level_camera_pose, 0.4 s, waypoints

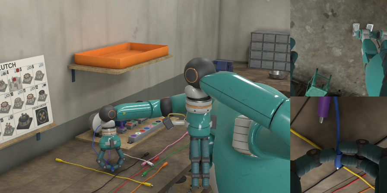R -137 739 1561, 7 99 -15, 95 -2 30, 3, tips 0 -11 129, 12 8 129, -12 9 131. L 124 427 910, 0 100 0, -1 0 100, 126, tips 0 75 145, 12 -74 147, -12 -74 147. Base. Camera 752, 0 26 96, 100 0 0
R466685640507599485595498530003t500500500i500500500m500500500 L531607477500600500499500600126t500500500i500500500m500500500 B500500500

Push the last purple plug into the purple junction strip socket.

R466681640507599485595498531000t500515490i500490494m500485492 L531607478500600500499500600126 B501500500
